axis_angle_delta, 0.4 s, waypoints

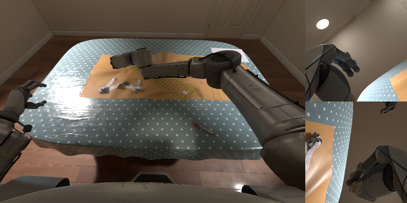R 748 236 207, 78 37 -50, -42 91 1, 0, tips 19 52 132, 28 58 137, 6 50 133, -11 43 70. L 495 553 202, 76 0 -65, -65 0 -76, 64, tips 12 -11 134, 26 -91 135, 7 -91 135, -11 -44 72. Camera 128 6 664, 59 2 -80, 3 -100 0

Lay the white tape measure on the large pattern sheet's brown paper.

right position: 0.2 -5.9 -7.5; rotation: -0.46 0.84 -0.28 6.5; thumb: -0.1 -0.5 0.1; index: -0.1 -0.3 -0.1; middle: 0.0 0.4 0.1; ring: 0.0 0.1 -0.2
left position: 0.0 0.0 0.0; rotation: 0.75 -0.30 0.59 0.1; gripper: 6.4; thumb: 0.0 0.0 0.0; index: 0.0 -0.1 0.0; middle: 0.0 0.0 0.0; ring: 0.0 0.0 0.0
